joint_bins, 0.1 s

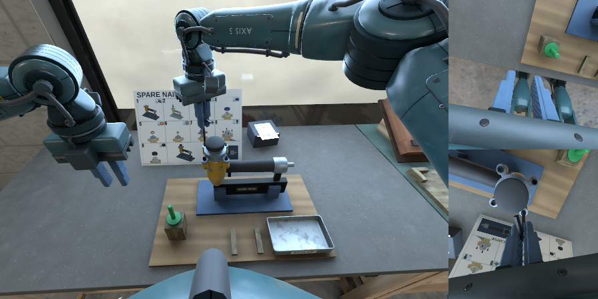R joints 111 -1 -111 58 -60 85 22, 529 28 310, -1 0 -100, -52 85 1, 4. L joints 90 55 -76 124 -83 101 -110, 366 201 290, 1 -1 -100, 0 -100 1, 24. Torso joints 457. Base. Head -3 42. Camera 112 -4 592, 74 -4 -67, -5 -100 0

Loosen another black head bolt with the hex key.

125 129 133 128 124 131 89 1 128 128 128 128 128 128 128 55 128 128 128 128 128 128
